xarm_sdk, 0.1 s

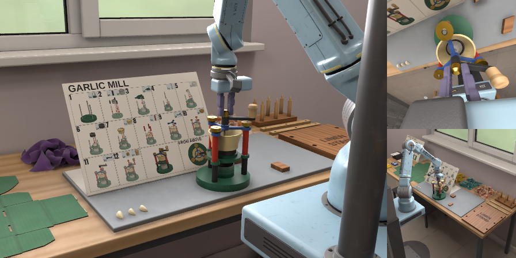R 480 50 972, 0 0 -100, -8 -100 0, 17. Base. Camera -412 693 1252, 81 -50 -29, -52 -85 1
arm.set_servo_cartesian([480.4, 49.9, 972.5, -180.0, -0.1, -4.6])
arm.set_gripper_position(202)
base.move(0.0, 0.0, 0.0)

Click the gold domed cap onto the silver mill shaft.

arm.set_servo_cartesian([480.4, 49.9, 972.4, -179.9, -0.1, -4.5])
arm.set_gripper_position(118)
base.move(0.0, 0.1, 0.0)
